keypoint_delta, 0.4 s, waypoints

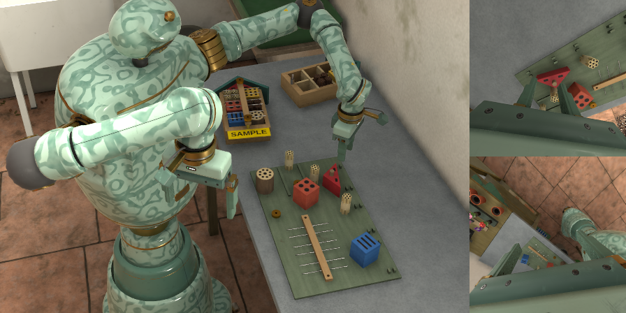R -78 806 773, 0 100 0, -94 -1 35, 110. L 285 1130 1273, 0 100 0, -50 0 -86, 42. Base. Camera 1262, -1 67 74, 100 2 0

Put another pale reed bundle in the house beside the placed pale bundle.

R500500500500500500500500500 L492517400506500498497500503 B500500500
